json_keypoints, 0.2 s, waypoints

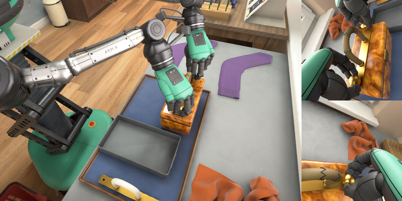R 636 -15 849, 0 0 -100, 81 -59 0, 17, tips 16 32 123, 24 64 125, 6 64 124, -10 40 63, -21 39 57. L 651 138 849, 1 0 -100, -50 87 0, 17, tips 16 -30 124, 23 -62 125, 6 -63 124, -10 -40 63, -21 -39 57. Camera 662 -340 1270, -20 60 -78, 96 29 -3
{"right": {"points": [636.2, -15.9, 968.8, 621.3, -4.6, 848.8, 650.9, -26.3, 848.7], "thumb": [15.6, 31.9, 123.3], "index": [24.0, 63.8, 124.8], "middle": [5.7, 63.5, 124.3], "ring": [-10.1, 40.1, 62.7], "little": [-21.1, 39.4, 56.8]}, "left": {"points": [650.4, 137.9, 968.6, 642.1, 154.1, 848.6, 660.8, 121.8, 848.7], "thumb": [15.5, -29.9, 123.7], "index": [23.1, -61.7, 124.6], "middle": [5.9, -62.9, 124.4], "ring": [-9.7, -39.9, 63.1], "little": [-20.8, -38.9, 57.0]}}

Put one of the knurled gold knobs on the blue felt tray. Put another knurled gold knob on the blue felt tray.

{"right": {"points": [636.3, -16.1, 969.3, 627.6, -9.1, 849.4, 645.0, -21.9, 849.3], "thumb": [17.4, 48.9, 117.3], "index": [21.8, 53.8, 121.8], "middle": [5.4, 55.4, 121.1], "ring": [-10.2, 40.2, 60.4], "little": [-20.3, 40.4, 55.5]}, "left": {"points": [650.6, 136.8, 968.7, 646.1, 146.6, 848.7, 657.3, 127.2, 848.7], "thumb": [16.5, -42.9, 120.7], "index": [23.1, -57.7, 123.6], "middle": [5.8, -55.9, 122.3], "ring": [-9.7, -40.0, 60.9], "little": [-19.8, -38.9, 54.0]}}
